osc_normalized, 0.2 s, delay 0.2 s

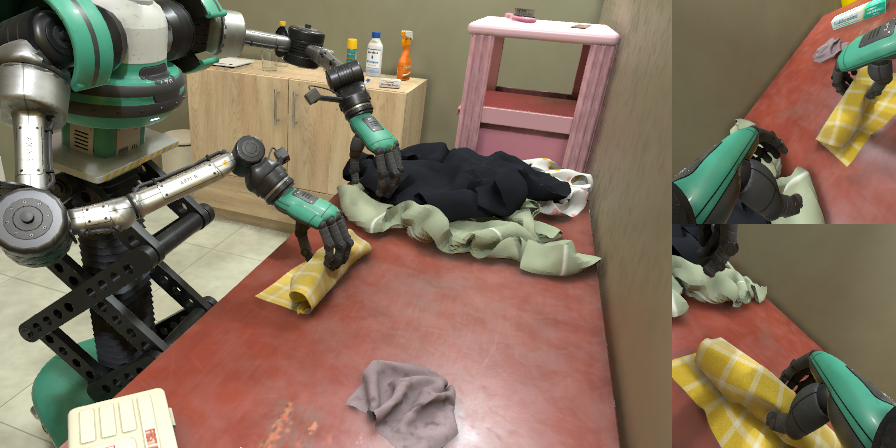R 517 -130 789, 23 -3 -97, 97 1 23, 36, tips 16 16 125, 21 68 126, 4 66 126, -13 63 122, -28 62 109. L 535 85 855, 0 1 -100, -86 52 1, 60, tips 15 -9 124, 21 -84 125, 4 -85 125, -13 -85 122, -27 -87 109. Base. Camera 743 -926 1234, -24 88 -42, 96 28 5

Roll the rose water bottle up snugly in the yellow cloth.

[-0.024, 0.003, -0.003, -0.023, -0.208, -0.002, 0.56, 0.000, 0.000, 0.000, 0.000, 0.000, 0.000, 0.000, 0.000, 0.000, 0.000, 0.000, 0.000, 0.000, 0.000, 0.000, 0.000, 0.000, 0.000, 0.000, 0.000, 0.000, -0.24, 0.000, 0.000, 0.000, 0.000, 0.000, 0.000, 0.000, 0.000, 0.000, 0.000, 0.000, 0.000, 0.000, 0.000, 0.000, 0.000, 0.000, 0.000]
